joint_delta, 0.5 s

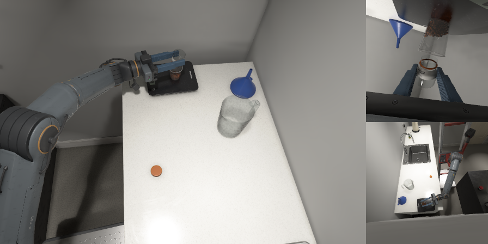R joints 28 47 79 -113 57 125, 742 -600 127, 19 -98 -6, 97 20 -10, 47. Torso joints 525. Camera 57 -417 868, 46 -16 -87, -22 -97 6

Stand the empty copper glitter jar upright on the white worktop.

R503432581507495280497
